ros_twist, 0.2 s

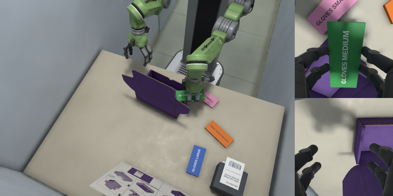R 519 -118 174, 24 4 -97, -4 100 3, 90, tips 18 -53 147, 18 53 147, -18 52 147, -18 -53 147. L 538 193 112, 0 0 -100, 82 58 0, 53, tips 19 36 146, 18 -32 146, -18 -33 146, -18 35 146. Base. Camera 1049 354 1080, -35 -30 -88, -54 84 -7

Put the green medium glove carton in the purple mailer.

right_twist: {linear: {x: 0.000, y: -0.002, z: 0.000}, angular: {x: 0.00, y: 0.00, z: 0.00}}
right_gripper: {position: 0.090}
right_thumb: {thumb_x: 0.000, thumb_y: 0.000, thumb_z: 0.000}
right_index: {index_x: 0.000, index_y: 0.000, index_z: 0.000}
right_middle: {middle_x: 0.000, middle_y: 0.000, middle_z: 0.000}
right_ring: {ring_x: 0.000, ring_y: 0.000, ring_z: 0.000}
left_twist: {linear: {x: 0.039, y: -0.215, z: 0.004}, angular: {x: -0.01, y: 0.00, z: -0.96}}
left_gripper: {position: 0.038}
left_thumb: {thumb_x: 0.000, thumb_y: 0.000, thumb_z: 0.000}
left_index: {index_x: 0.000, index_y: 0.000, index_z: 0.000}
left_middle: {middle_x: 0.000, middle_y: 0.000, middle_z: 0.000}
left_ring: {ring_x: 0.000, ring_y: 0.000, ring_z: 0.000}
cmd_vel: {linear: {x: 0.000, y: 0.000}, angular: {z: 0.00}}
